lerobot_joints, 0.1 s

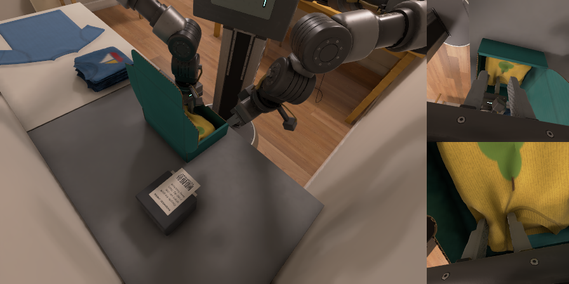R joints 98 4 -123 110 -57 -3 -51, 426 -64 23, 0 1 -100, 90 -44 0, 30. L joints 105 30 -108 98 -59 30 49, 511 130 181, -19 -38 -90, 90 -43 -1, 32. Torso joints 697. Base. Camera 916 169 625, -56 -13 -82, -36 93 10
{"right_j1.pos": 97.8, "right_j2.pos": 3.9, "right_j3.pos": -122.9, "right_j4.pos": 109.7, "right_j5.pos": -56.6, "right_j6.pos": -3.1, "right_j7.pos": -51.3, "right_grip.pos": 27, "left_j1.pos": 105.0, "left_j2.pos": 29.7, "left_j3.pos": -107.7, "left_j4.pos": 98.1, "left_j5.pos": -59.2, "left_j6.pos": 29.6, "left_j7.pos": 48.9, "left_grip.pos": 29, "t1.pos": 696.7, "forward.pos": 0.0, "left.pos": 0.0, "turn_left.pos": 0.0}

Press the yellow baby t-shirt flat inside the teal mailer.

{"right_j1.pos": 98.1, "right_j2.pos": 4.0, "right_j3.pos": -122.7, "right_j4.pos": 109.8, "right_j5.pos": -56.7, "right_j6.pos": -2.8, "right_j7.pos": -51.3, "right_grip.pos": 27, "left_j1.pos": 105.0, "left_j2.pos": 29.6, "left_j3.pos": -107.7, "left_j4.pos": 98.1, "left_j5.pos": -59.2, "left_j6.pos": 29.7, "left_j7.pos": 48.9, "left_grip.pos": 29, "t1.pos": 696.7, "forward.pos": 0.0, "left.pos": 0.0, "turn_left.pos": 0.0}
